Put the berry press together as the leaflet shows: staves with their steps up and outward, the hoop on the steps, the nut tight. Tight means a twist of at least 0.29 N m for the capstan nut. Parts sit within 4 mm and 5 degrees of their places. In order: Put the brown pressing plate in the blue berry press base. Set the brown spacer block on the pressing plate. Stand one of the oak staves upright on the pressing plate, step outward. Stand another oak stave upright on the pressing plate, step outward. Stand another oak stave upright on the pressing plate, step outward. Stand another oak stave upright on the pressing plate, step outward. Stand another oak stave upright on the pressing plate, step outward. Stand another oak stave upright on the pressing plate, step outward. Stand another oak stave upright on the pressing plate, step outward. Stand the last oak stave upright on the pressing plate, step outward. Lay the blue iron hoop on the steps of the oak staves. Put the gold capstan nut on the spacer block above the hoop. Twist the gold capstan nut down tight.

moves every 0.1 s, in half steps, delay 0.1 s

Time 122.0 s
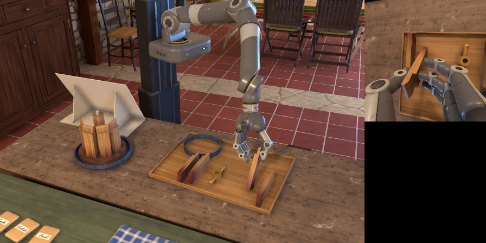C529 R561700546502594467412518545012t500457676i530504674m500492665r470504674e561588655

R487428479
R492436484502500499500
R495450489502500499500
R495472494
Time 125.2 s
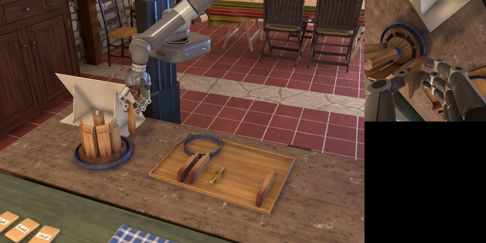C529 R438685621483598492590519540012t500460676i530504674m500495666r470504674e530564643

R442524496501510502500
R457524490501504502500
R468522489
R478516491
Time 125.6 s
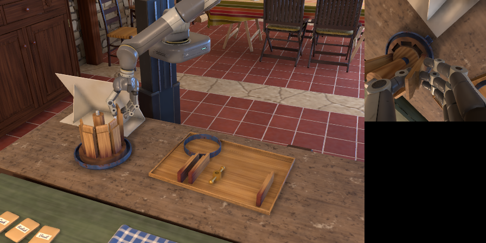C529 R427691619482598494592519535012t500460676i530504674m500495666r470504674e521570635

R484508495
hold
R500500500
hold
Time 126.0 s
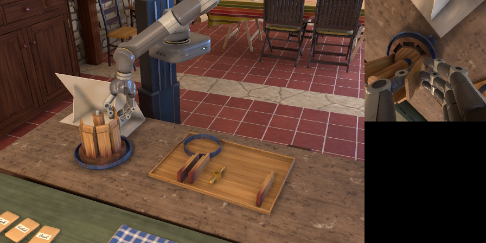C529 R425692618482598494592519535012t500460676i530504674m500495666r470504674e520571633

hold
R499500498494500496500
R498498496487500491500
R497498499486500489500
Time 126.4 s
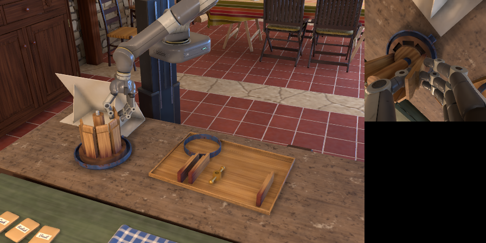C529 R425692618484598491592518535012t500460676i530504674m500495666r470504674e518570633

R497498499487500491500
R499502498491500496500
R499506498
R500508500
